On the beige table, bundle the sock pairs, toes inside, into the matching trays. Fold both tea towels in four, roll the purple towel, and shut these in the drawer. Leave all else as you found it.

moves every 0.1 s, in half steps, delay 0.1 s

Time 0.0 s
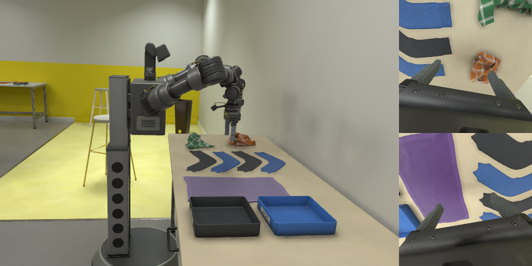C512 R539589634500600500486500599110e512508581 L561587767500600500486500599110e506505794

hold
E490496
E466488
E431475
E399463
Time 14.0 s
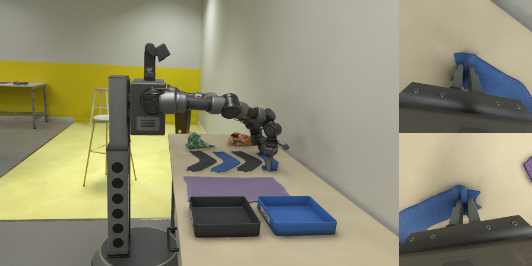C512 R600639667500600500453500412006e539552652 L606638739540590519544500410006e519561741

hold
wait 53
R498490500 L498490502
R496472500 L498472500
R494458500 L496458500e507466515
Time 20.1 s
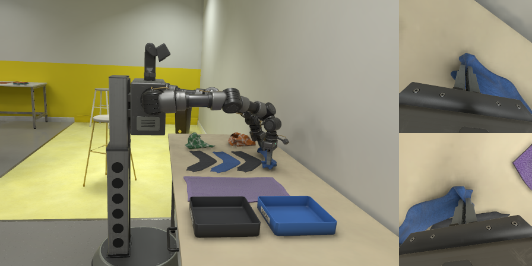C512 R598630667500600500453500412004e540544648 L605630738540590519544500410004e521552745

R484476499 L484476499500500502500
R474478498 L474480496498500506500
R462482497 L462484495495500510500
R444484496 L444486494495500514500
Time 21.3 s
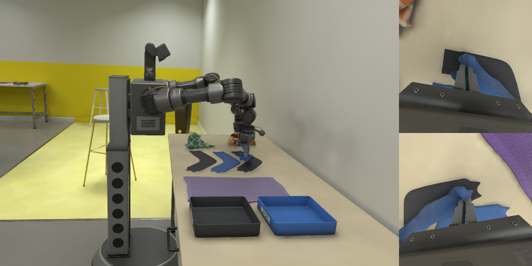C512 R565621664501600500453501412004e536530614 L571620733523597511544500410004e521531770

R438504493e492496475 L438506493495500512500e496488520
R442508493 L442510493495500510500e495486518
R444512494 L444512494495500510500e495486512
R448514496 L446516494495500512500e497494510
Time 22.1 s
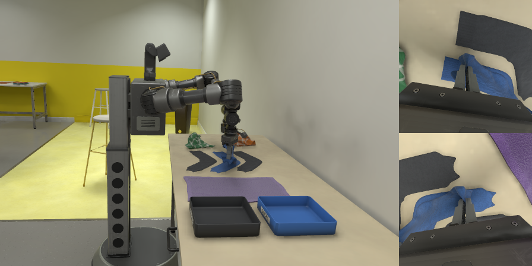C512 R542625661500600500453500412004e534531606 L549624730509600504544500410004e519529777

R458532495 L458532495495500510500
R460536495 L462536495495500510500
R466534497 L466534495497500510500
R480522498 L478524498498500506500
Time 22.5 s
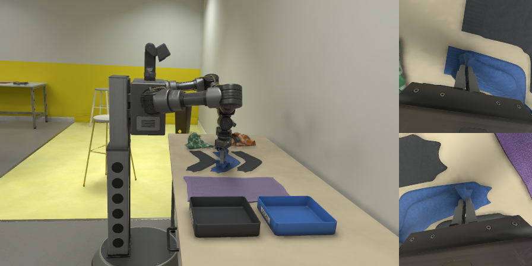C512 R534631660500600500453500412004e535536605 L541631729503600501544500410004e520534780

R492510499 L490510499
hold
hold
hold
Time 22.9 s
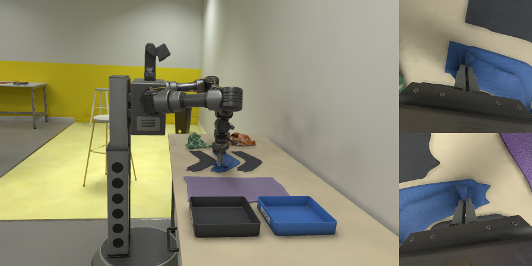C512 R532634660500600500453500412004e535539606 L538634729500600500544500410004e520537781

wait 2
R500506498 L502506502
R502512498 L504514502
R504516496 L506518502
R504516498 L506516502
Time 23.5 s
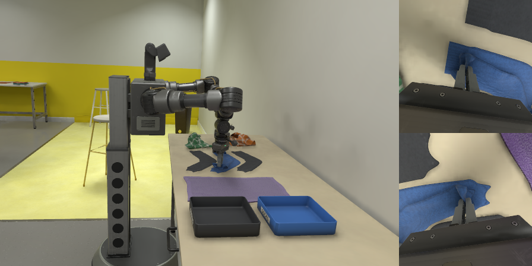C512 R532635660500600500453500412004e535539605 L538635729500600500544500410004e520538781

R502512498 L504512502
R502510500 L502510502
R502506500 L502508502
R502504498500500500516 L502506502500500500515
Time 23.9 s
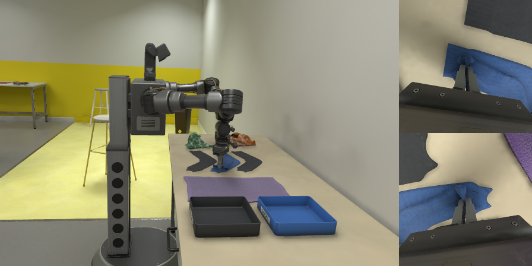C512 R532637659500600500453500412004e535541605 L539637729500600500544500410004e521540780

hold
R500502500
hold
R500502500500500500520 L500502500500500500521
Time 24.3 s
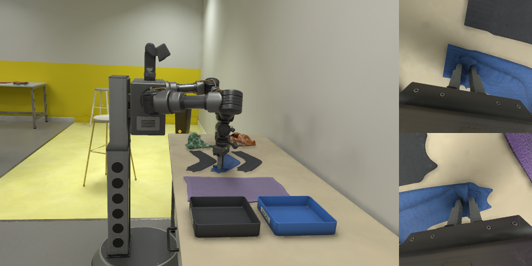C512 R533638659500600500453500412020e535542605 L539638730500600500544500410019e521540781

R500502500
hold
hold
hold
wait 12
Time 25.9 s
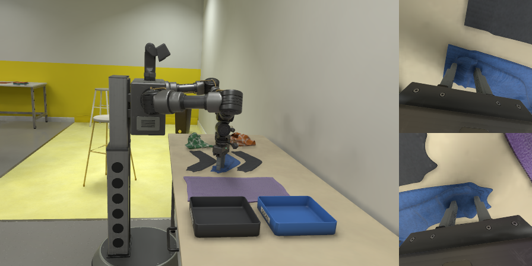C512 R533638659500600500453500412040e535542605 L539638730500600500544500410040e521540781

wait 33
R500502500500500500520 L500502500500500500520
hold
hold
hold
hold
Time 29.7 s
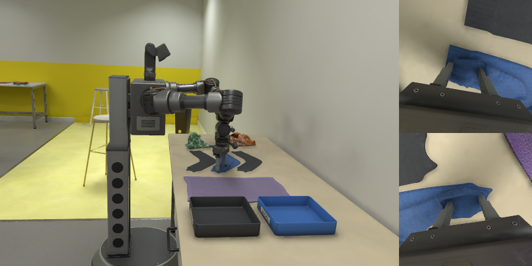C512 R533638659500600500453500412060e535542605 L539638730500600500544500410060e521540781

hold
R500480500e498478502 L502480500
R502460500 L502460500
R502448502 L502448502
R502454500 L500454502
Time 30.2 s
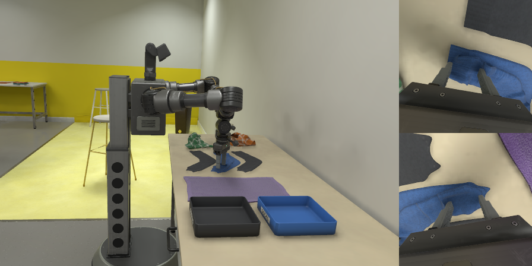C512 R533633659500600500453500412060e535538605 L540633730500600500544500410060e520538781

R504464500 L504464502
R506476500 L506476502
R510488501 L510488505
R516496503 L514496505
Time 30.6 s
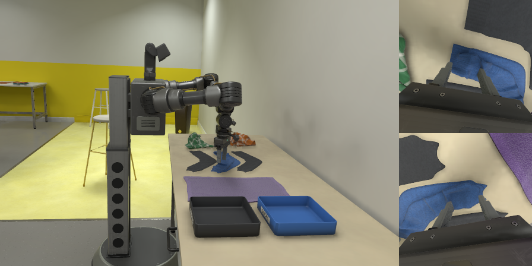C512 R534627659500600500453500412060e534533604 L540627730500600500544500410060e519533782

R524498506 L521500508
R532500507 L527500510
R542500507 L537500511e501494492
R550502508 L543500513
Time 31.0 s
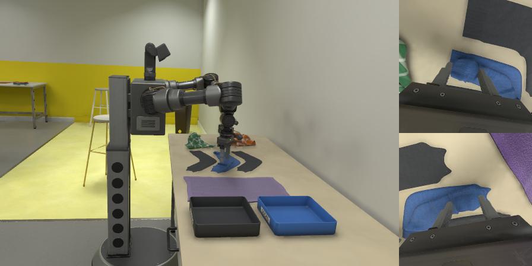C512 R539627660500600500453500412060e534533605 L545627732500600500544500410060e519533782

R557500511 L551500516
R563500511 L555500516
R571500512 L563500519
R577500514e509498535 L567500519
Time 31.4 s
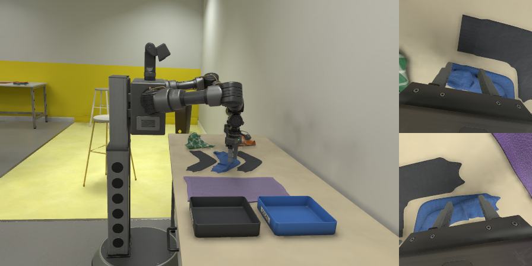C512 R550627662500600500453500412060e535533608 L555627735500600500544500410060e520532780

R581500514e511498543 L573500522
R579498514e510498545 L571500522
R554500508 L549498514
L520500506
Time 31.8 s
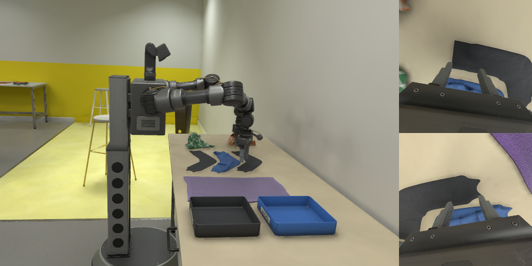C512 R565627665499600500453500412060e537533616 L568627739500600500544500410060e521534774

R502500500
hold
hold
hold
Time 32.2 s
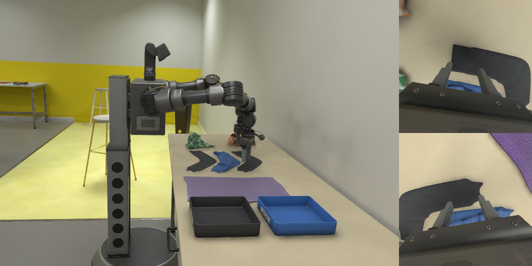C512 R567627665500600500453500412060e537533617 L569627739500600500544500410060e521535772

hold
R500500500 L500500500
Re502498502 Le500496496
R500502500e504494502 Le502494496
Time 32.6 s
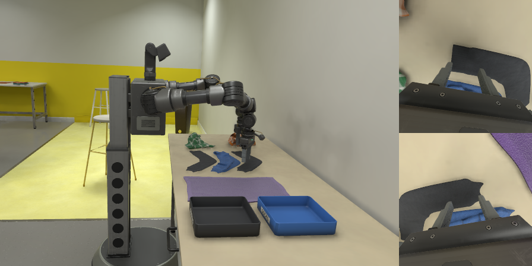C512 R567627665500600500453500412060e537533617 L569627739500600500544500410060e521535772

Re504490504 L500502500e504490496
Re504488504 Le504490496
Re504488504 Le504490494
Re504488504 Le504488494
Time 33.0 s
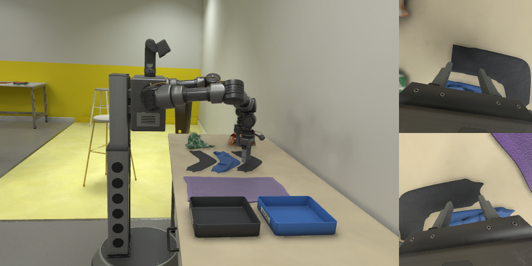C512 R567627665500600500453500412060e538532618 L569627739500600500544500410060e522533772

Re504486504 Le504486494
Re504486506 Le502488494
Re504486506 Le502490494
Re502488506 Le502490494
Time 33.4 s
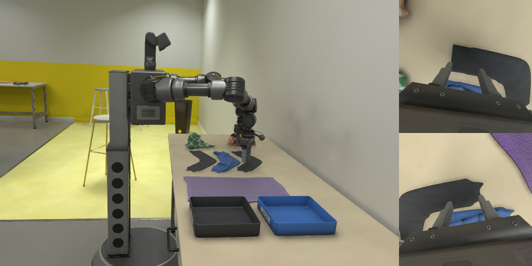C512 R567627665500600500453500412060e539529619 L569627739500600500544500410060e522531770

R500498500e502488504 L500498500e500488494
R498498500e502490504 Le502492496
Re502490502 Le500492496
L500498500
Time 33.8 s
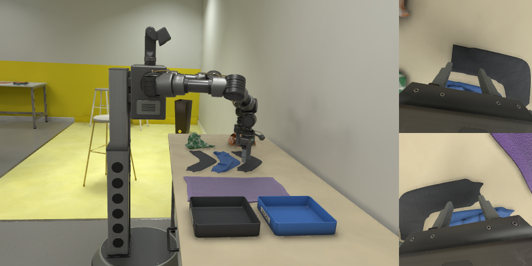C512 R567627665500600500453500412060e539527620 L569627739500600500544500410060e522529769

hold
hold
hold
R500500500 L500502500
R500516502 L500516500
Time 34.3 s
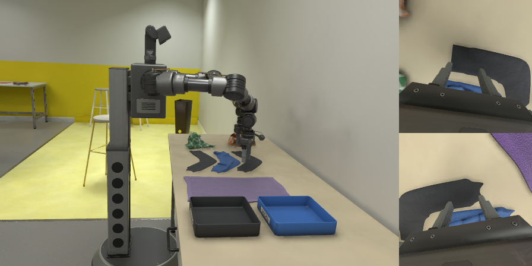C512 R567627665500600500453500412060e539526620 L569627739500600500544500410060e522528769

R502534504 L500532500
R502542504 L500542502500498500500
R504538504500502500500 L502540502
R502530502 L502532502
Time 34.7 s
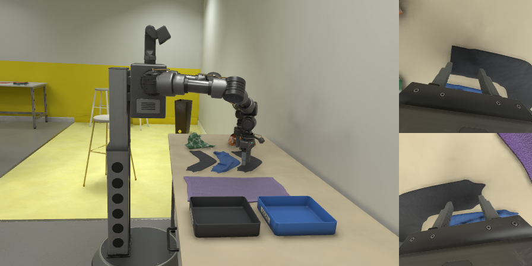C512 R567632666500600500453500412060e540530622 L569632739500600500544500410060e522532768

R500524502 L500524500500498500500
R500518500 L500518500
R500516500 L500516498
R500512500 L502510500
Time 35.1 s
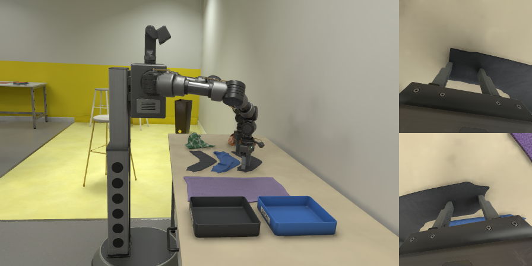C512 R567637666500600500452500412060e540534623 L569637740500600500545500411060e522537766

R500508502500500500495 L498508500500500500495
R502504502 L500504498
R502504504500500500490 L500506496500500500490
R504504504 L502504494
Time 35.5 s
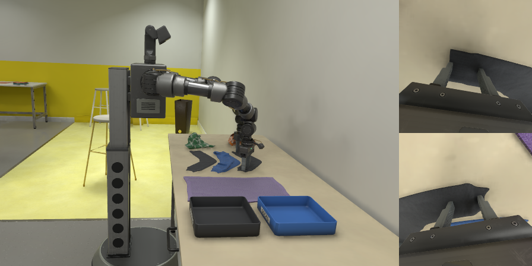C512 R567639666500600500452500412055e540535624 L570638739500600500545500411055e522538765

R504504504500500500497 L502504494500500500492
R504504506 L505504492
R504502506500500500494 L502504494500500500496
R504504506 L502504494
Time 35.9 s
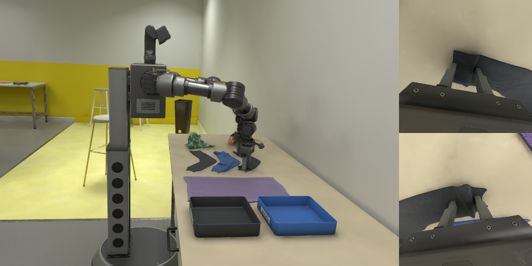C512 R568639667500600500452500412044e540535625 L570638738500600500546500411042e522538763

R504504506500500500495 L502504494500500500495
R504504506 L505504492
R504504506500500502495 L505504492500500500494
R506504506 L505504492
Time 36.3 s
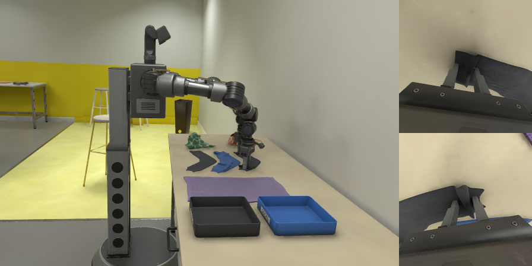C512 R568639668500600500452500412033e540535626 L571638737500600500546500411033e522539762

R506504506500500500494 L504504494500500500495
R504504506 L504504494
R504504506500500500496 L502504494498500500495
R504504506 L503504492
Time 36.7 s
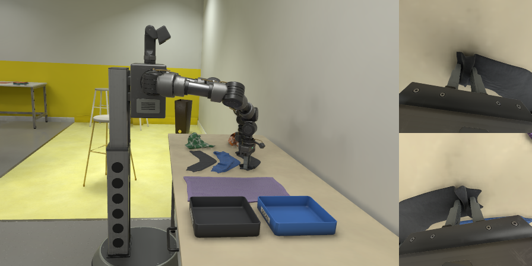C512 R569639670500600500452500412022e540536627 L571638736500600501546500411023e522539760

R504504506500500500494 L502504494500500502495
R504504506 L505504492
R504504506500500500494 L505504492500500500493e497514488
R503504508500500502494 L505504492500500500493
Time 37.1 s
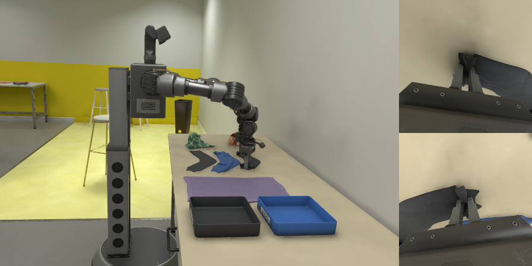C512 R570639671500600500452500412013e540536628 L572638735500600500546501411013e522540758

R503504508 L503504492
R503504508 L502504494
hold
hold
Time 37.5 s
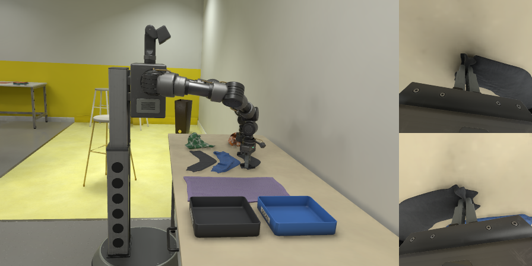C512 R570639672500600500452500412005e540536630 L573638734500600500546501411005e521541755

hold
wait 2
R500486500 L500488498
R498468500 L500470500
R498456500 L498456500
